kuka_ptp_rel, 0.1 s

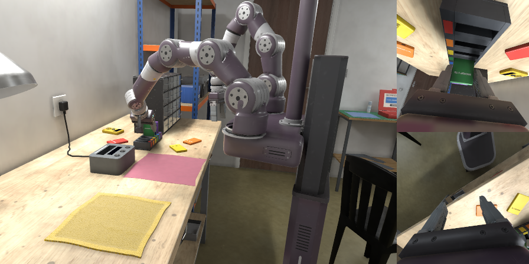R joints 14 7 22 127 -1 30 -5, 301 -252 280, -9 1 -100, 13 99 0, 76. L joints -11 45 32 61 70 42 -120, 576 -60 230, 19 -68 -70, 97 26 1, 51. Torso joints 779. Base. Camera -132 966 562, 39 -88 -27, -91 -41 4

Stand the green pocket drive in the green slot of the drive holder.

L: GRIP(41.0)
